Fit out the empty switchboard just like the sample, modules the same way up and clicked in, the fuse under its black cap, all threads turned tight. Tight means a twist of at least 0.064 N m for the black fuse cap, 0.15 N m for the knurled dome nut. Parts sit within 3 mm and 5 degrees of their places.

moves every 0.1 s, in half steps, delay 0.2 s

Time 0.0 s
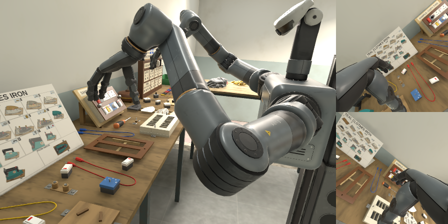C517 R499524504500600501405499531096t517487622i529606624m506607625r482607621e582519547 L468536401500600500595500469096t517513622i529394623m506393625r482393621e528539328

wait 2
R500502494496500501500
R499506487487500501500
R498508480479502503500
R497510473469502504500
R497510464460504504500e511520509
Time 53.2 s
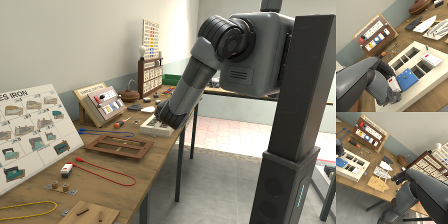C517 R557554592500600500412500547096t517487622i529606623m506607625r482607621e644546535 L503597534501600502595500468040t517486624i526429625m506430625r486457557e511557435

Lt500502500i500498500m500498500
L499500501t500502500i500497500m500497500
L500486500t500505500i501493500m500491500r500501501
L500472500t500508500i501488500m500484500r500501505
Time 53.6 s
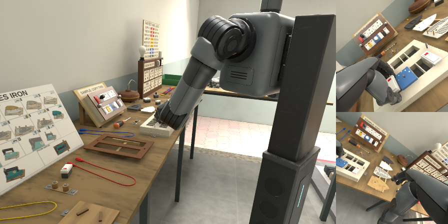C517 R557554592500600500412500547096t517487622i529606623m506607625r482607621e644546535 L503599534501600502595500468043t517488624i526427625m506429625r486457557e511557435

L493468501501500504500t500512500i501484500m500482500r500503507
L487470504502500509500t500507500m500488500r500502507
L476478509502500514500t500502500r500501505
L467488514503500521500r500500503
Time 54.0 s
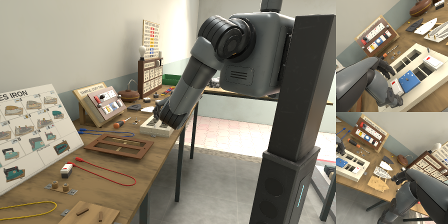C517 R557554592500600500412500547096t517487622i529606623m506607625r482607621e644546535 L502593534499600503595502468069t516498624i527413625m506412625r487459562e511557436

L470494511503500519500
L477500508504500513500r500500501
L487510504502500509500
L496522501
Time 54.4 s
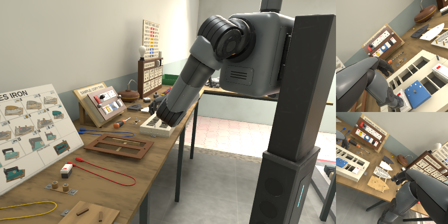C517 R557554592500600500412500547096t517487622i529606623m506607625r482607621e644546535 L495591537486599505594515468072t517498624i528409625m506409625r487460566e508555437

L500530500
L499534499t500497500
L496538496t501496500
L496540496t502495500e497502497
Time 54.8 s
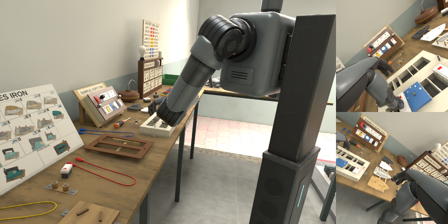C517 R558554592500600500412500547096t517487622i529606623m506607625r482607621e644546535 L495593538484598507593518468075t516500623i528409625m506409625r487460566e508555438

L496540496
hold
Lt503496501
L494528497
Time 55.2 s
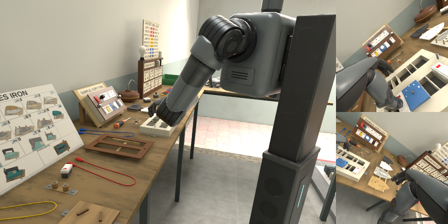C517 R558554591500600500412500547096t517487622i529606623m506607625r482607621e644546535 L495594537486599506593516468073t515498623i528409625m506409625r487460566e508555438

L494526497t503497501
L494516497
L494502497t504496502
L496472498500498506500t503496501
L494442497
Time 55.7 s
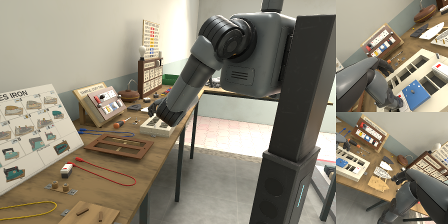C517 R558554592500600500412500547096t517487622i529606623m506607625r482607621e644546535 L495594537486599506593515468073t516498623i528409625m506409625r487460566e507555437

R501498499 L489434483500498503500t499501500
L476446462500496500500t498503500e478494476
L456468437500492500500e474498448
L440488417499490499500e478502425
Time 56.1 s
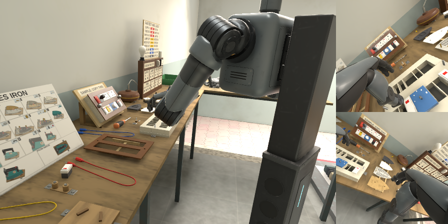C517 R557554592500600500412500547096t517487622i529606623m506607625r482607621e644546535 L493585535484599505594517469069t519494624i528409625m506409625r487460566e506555437

L432498402499488499500e480502413
L431500398500486497500e483496407
L431500395499486496500e487490406
L432500397497488497500e493484406
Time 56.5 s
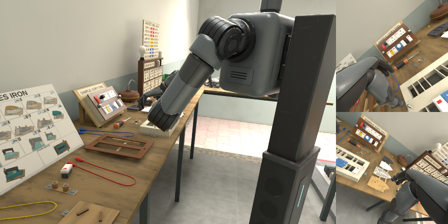C517 R557554592500600500412500547096t517487622i529606623m506607625r482607621e644546535 L481580518485599504596516476072t517497624i528409625m506409625r487460566e501555422

L431502398499488499500e497480408
L432502397499486499500e501476409
L434500395499486499500e505470414
L434500395499488499500e509466415
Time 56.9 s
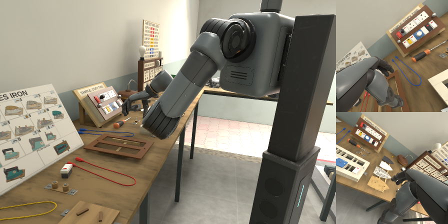C517 R558554592500600500412500547096t517487622i529606623m506607625r482607621e644546535 L466580495487599503598513485072t517497624i528409625m506409625r487460566e499551400

L434500395499488499500e513464420
L436500395500488497500e517462427
L438500397500488497500e520462433
L438500397499486499500e521462440
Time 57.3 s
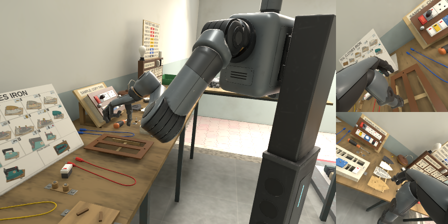C517 R557554592500600500412500547096t517487622i529606623m506607625r482607621e644546535 L451581472489599501599511495072t517497624i528409625m506409625r487460566e501544381

L438500394499486499500
L438500394499488499500
L439500396499488499500
L441500394500486497500e520470465
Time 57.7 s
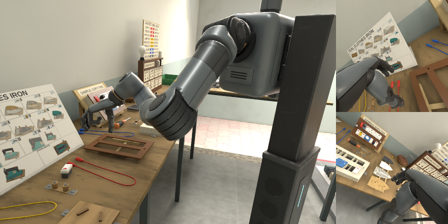C517 R557554592500600500412500547096t517487622i529606623m506607625r482607621e644546535 L437581448491600500600509504072t517497624i528409625m506409625r487460566e507536367

L442500393500486497500e515470470
L442498393499488499500e514476477
L442500393499488499500e511482482
L444500394500486497500e506482486
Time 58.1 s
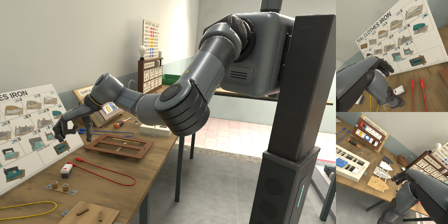C517 R557554592500600500412500547096t517487622i529606623m506607625r482607621e644546535 L424581425494600500599506514072t517497624i528409625m506409625r487460566e511529359

L445500393500486497500e502484490
L445500393499488499500e497486494
L446500394500488500500e492486497
L448498393501488499500e486486499
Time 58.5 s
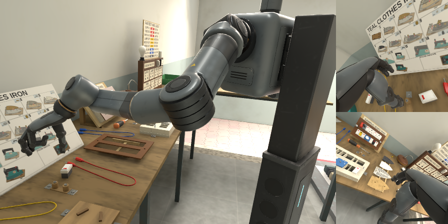C517 R557554592500600500412500547096t517487622i529606623m506607625r482607621e644546535 L412581401496600499597504523072t517497624i528409625m506409625r487460566e513525356

L449500392500486497500e479486503
L448500393499486499500e474486507
L448502393499488499500
L451508396501488499500
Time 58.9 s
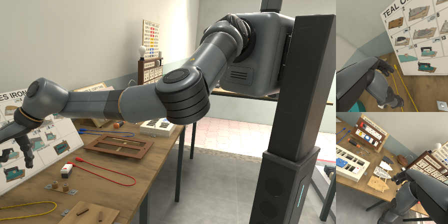C517 R558554592500600500412500547096t517487622i529606623m506607625r482607621e644546535 L400581377499600500595501533072t517497624i528409625m506409625r487460566e510522356

L458522410500490500500
L468538429499492499500
L481548458
L491548481499498501500
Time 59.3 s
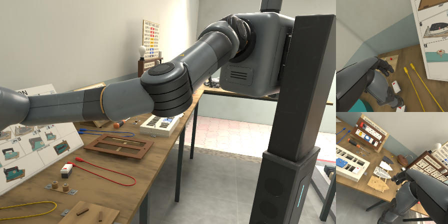C517 R557554592500600500412500547096t517487622i529606623m506607625r482607621e644546535 L389583354500600501591500541072t517497624i528409625m506409625r487460566e501520360

L497540494499498501500
L500524500
L501512501
hold
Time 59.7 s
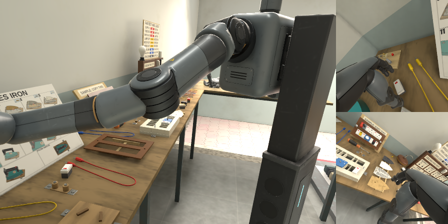C517 R557554592500600500412500547096t517487622i529606623m506607625r482607621e644546535 L386593348501600500590499543072t517497624i528409625m506409625r487460566e496524366

hold
hold
hold
hold
L501498501
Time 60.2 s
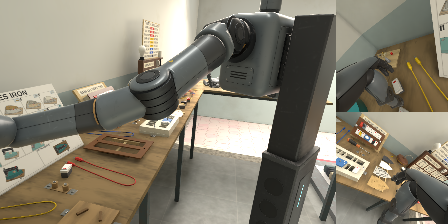C517 R557554592500600500412500547096t517487622i529606623m506607625r482607621e644546535 L386595348500600500590500543072t517497624i528409625m506409625r487460566e496525367

hold
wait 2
L499502496t499498500i500504500m500505500
L496504493
L492508488i500504500
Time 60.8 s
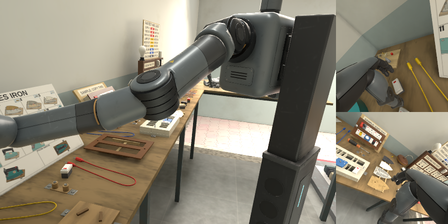C517 R557554592500600500412500547096t517487622i529606623m506607625r482607621e644546535 L387594348500600500590500543072t517497624i528409625m506409625r487460566e496525367

L491516484i500504500m500505500
L495528488i500504500m500505500
L497536494t500499500i500504500m500505500
L499536499i500504500m500506500
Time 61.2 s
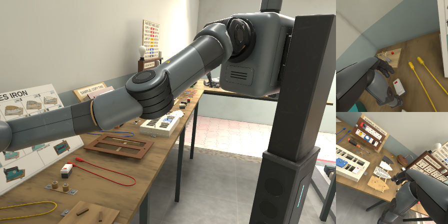C517 R557554592500600500412500547096t517487622i529606623m506607625r482607621e644546535 L385597346500600500590499543064t516496624i527414625m506415625r487460566e493525370

L500534500t500499500i500505500m500506500
L501524501t500499500i500505500m500506500
L500512500i500505500m500506500
Lt500499500i500505500m500506500
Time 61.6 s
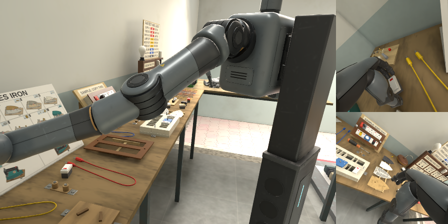C517 R557554592500600500412500547096t517487622i529606623m506607625r482607621e644546535 L385605345501600500590499543057t517495624i527420625m506423625r487460566e490528376

Lt500504500i500505500m500506500
Li499506500m500506500
Li499506500m500506500
Lt500504500i499506500m500506500
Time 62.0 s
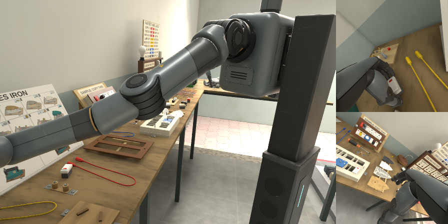C517 R557554592500600500412500547096t517487622i529606623m506607625r482607621e644546535 L385606345500600500590500543052t517495624i526425625m506430625r487460566e489529378

Lt500503499i499506499m500506499
Lt500504499i499506499m500506499
L500496500i500505500m500506500
L500484500m500505500
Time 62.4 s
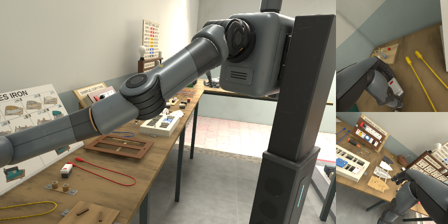C517 R557554592500600500412500547096t517487622i529606623m506607625r482607621e644546535 L385606345500600500590500543049t516500624i525433624m506437625r487460566e489529378

L500468500i500503500m500505500
L501446501i500505500m500506500
L504424504i500505500m500505500
L509418522500502500500i500504500m500505500e532462443
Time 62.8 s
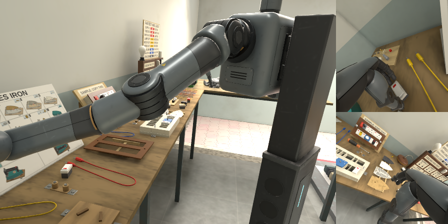C517 R557554592500600500412500547096t517487622i529606623m506607625r482607621e644546535 L385601345500600500590500543045t516502623i525437625m506443625r487460566e491528375

L518422543501504499500i500505500
L530444571501508499500i500505500
L540466591500510500500i500505500
L547486601501512499500t500497501i500501500
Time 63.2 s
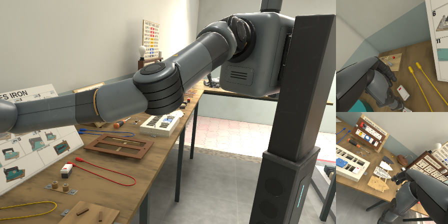C517 R557554592500600500412500547096t517487622i529606623m506607625r482607621e644546535 L388584352500600500591500541040t516502623i524443625m506448625r487460566e498520363

L548496605501512499500t501492501i500502499m500503499r500500499
L549502607501512499500t500497500i500503500m500500499r500500501e525506488
L551502605501512499500t500497500m500499500e519504491
L555502604501512499500t500497499i500502500r500500501e516510496
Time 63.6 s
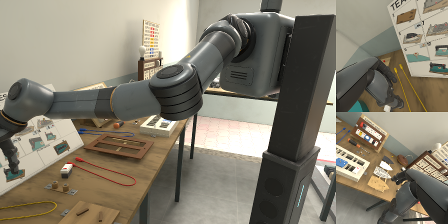C517 R558554592500600500412500547096t517487622i529606623m506607625r482607621e644546535 L398581374500600499594500533033t517498624i524447624m506450624r487460566e507521357

L556502606501512499500t500494500m500499501e511512500
L555502604501512499500t500493500e506512503
L558502604501512499500t500490500e501514507
L558500604501512499500t500487500e497514508
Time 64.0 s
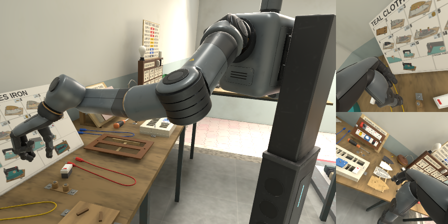C517 R558554592500600500412500547096t517487622i529606623m506607625r482607621e644546535 L410581398500600500597500525028t517494624i524449624m506448625r487460567e511522355

L559500603501512499500t500487500e492514512
L562500603500512500500t500489500e488516516
L564500602500512500500t500490500e484518521
L566502602501512499500t500491500e479520525
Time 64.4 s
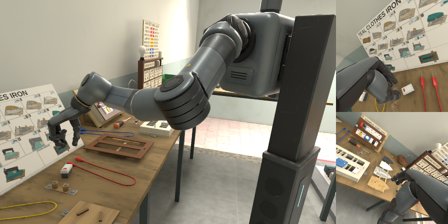C517 R557554592500600500412500547096t517487622i529606623m506607625r482607621e644546535 L423581421500600500599500516015t517480624i524449624m506448625r487460567e510525357

L566500602501512499500t500492500
L568500601500512497500t500493500
L569500602500514497500t500493500
L571500601500514500500t500493500
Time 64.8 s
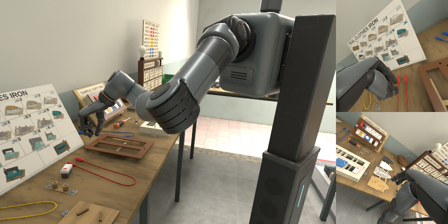C517 R557554592500600500412500547096t517487622i529606623m506607625r482607621e644546535 L438581443500600500600500507005t517470624i524449624m506448625r487460567e506530363

L574500601500512500500t500493500e475536558
L575500599501512499500t500494500e475536567
L575500599501512499500t500496499i500501500m500502499e480540573
L578500600501512499500t501490496i500505498m500505497r500500498e485542581
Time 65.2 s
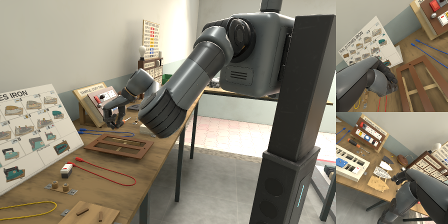C517 R557554592500600500412500547096t517487622i529606623m506607625r482607621e644546535 L454581466500600500600500497000t517462624i524449624m506448625r487460567e500538374

L579500601501512499500t502485494i499508497m500507496r500500497e491538587
L581500600500512500500i499508497m500506497r500500497e496536593
L582500598500512500500t501494499i500504499m500501500r500500497e503532598
L585500598501512499500t501498499i500502499m500499500r500500497e507528599
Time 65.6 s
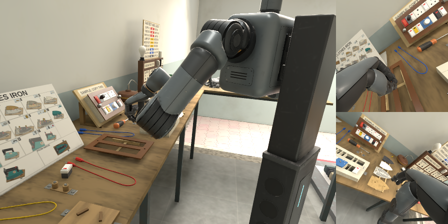C517 R557554592500600500412500547096t517487622i529606623m506607625r482607621e644546535 L471581488500600500599500488000t517459623i524449624m506451623r487460565e497547392

L585502598501512499500t500499499i500501499m500499500r500500497e513520600
L581512591501512499500e520516593
L574524581501510499500m500501500r500499499e524512579
L555536560500508500500
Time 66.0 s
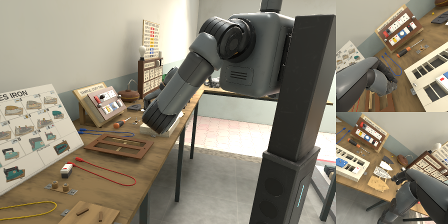C517 R557554592500600500412500547096t517487622i529606623m506607625r482607621e644546535 L490581510500600500598500479000t517460623i524448624m506450624r487460561e498553415

L535542538
L516536515501502499500i500502500
L504524502t501497500
L499512499
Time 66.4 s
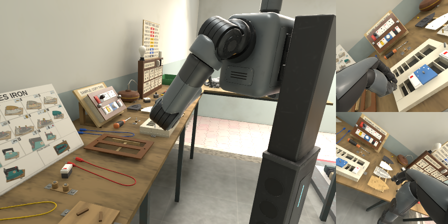C517 R558554592500600500412500547096t517487622i529606623m506607625r482607621e644546535 L501589522499600499597501474000t516460623i524448624m506451624r487459561e503555428

hold
hold
Li500503499
L500496500i500502499m500499500
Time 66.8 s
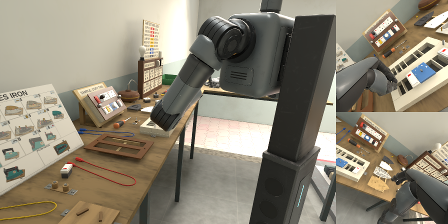C517 R557554592500600500412500547096t517487622i529606623m506607625r482607621e644546535 L501591522500600500597500474000t517460623i524448625m506450624r487459561e504556428

L500488500t500507501i501492501m500490502r500500502
L500476500t500524501i502475502m500478502r500501504
L499460499t501531502i503465501m500462501r500501505
L495450494t500531499i503473499r500501504
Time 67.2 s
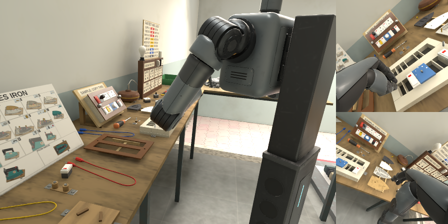C517 R557554592500600500412500547096t517487622i529606623m506607625r482607621e644546535 L501589522500600500597500474000t517462624i524445625m506446625r487459562e504556428

L480462478500496500500i502482498m500479499e485492487
L461480457500492500500i501491498r500500501e480492464
L438494432500490500500m500497499e480494437
L420500413499486499500i500498500e481492414
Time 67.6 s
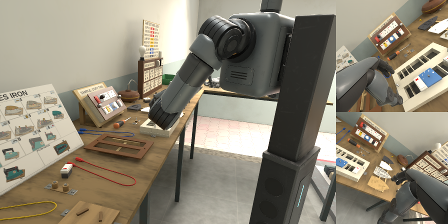C517 R558554592500600500412500547096t517487622i529606623m506607625r482607621e644546535 L498581519500600501597500476067t517495624i527413625m506411625r487460566e502554427

L412500404499484499500e484486406
L412500401500484500500e488480405
L415500402499484501500e494474405
L416500400499484501500e500470411
